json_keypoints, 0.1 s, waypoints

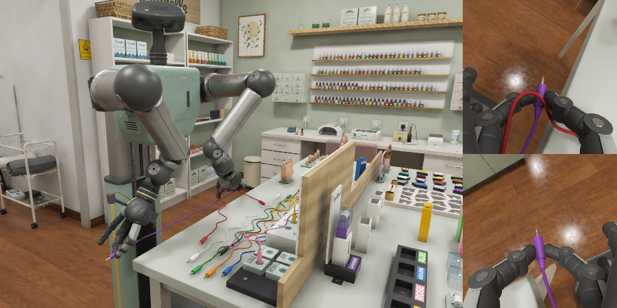R 258 -389 876, -10 -59 -80, -92 35 -15, 5, tips 0 -12 144, 23 77 145, 0 11 146, -23 78 145. L 257 222 871, -19 73 -66, 89 41 21, 5, tips 0 12 144, 23 -78 145, 0 -10 146, -23 -78 145. Base. Camera 915 -890 1323, -51 83 -23, 85 53 1
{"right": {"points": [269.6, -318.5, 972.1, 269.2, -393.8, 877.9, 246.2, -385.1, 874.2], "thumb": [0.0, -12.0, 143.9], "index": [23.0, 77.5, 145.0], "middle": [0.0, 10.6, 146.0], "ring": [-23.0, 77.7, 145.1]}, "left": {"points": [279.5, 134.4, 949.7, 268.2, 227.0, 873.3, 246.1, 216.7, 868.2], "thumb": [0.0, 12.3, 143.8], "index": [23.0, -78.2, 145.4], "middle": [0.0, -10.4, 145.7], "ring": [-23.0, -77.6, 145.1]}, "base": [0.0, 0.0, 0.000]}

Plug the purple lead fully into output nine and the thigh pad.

{"right": {"points": [250.2, -318.5, 966.4, 247.5, -392.9, 871.8, 229.0, -385.8, 868.8], "thumb": [0.0, 11.9, 130.9], "index": [23.0, 78.2, 145.1], "middle": [0.0, -25.4, 122.1], "ring": [-23.0, 77.5, 145.2]}, "left": {"points": [259.9, 135.6, 945.3, 246.3, 227.1, 868.3, 228.6, 218.8, 864.2], "thumb": [0.0, -10.5, 131.9], "index": [23.0, -78.1, 145.4], "middle": [0.0, 24.7, 123.6], "ring": [-23.0, -77.2, 145.2]}, "base": [0.1, -0.1, 0.000]}
